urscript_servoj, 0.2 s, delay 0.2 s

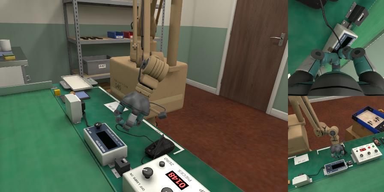R joints -61 54 165 -28 76 64, 378 418 90, 52 -1 -85, 85 1 52, 7, tips 0 -5 104, 15 9 113, -16 9 113. Torso joints 141. Camera 660 924 431, -53 -76 -37, -83 56 3
servoj([-1.0604, 0.9398, 2.8806, -0.4929, 1.3226, 1.1208])
rq_move(242)
set_thumb([0.000, -0.005, 0.104])
set_index([0.015, 0.009, 0.113])
set_middle([-0.016, 0.009, 0.113])
set_torso([0.141])

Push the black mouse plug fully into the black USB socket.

servoj([-1.0616, 1.0531, 2.8594, -0.6382, 1.1368, 1.2607])
rq_move(255)
set_index([0.006, 0.003, 0.104])
set_middle([-0.006, 0.003, 0.104])
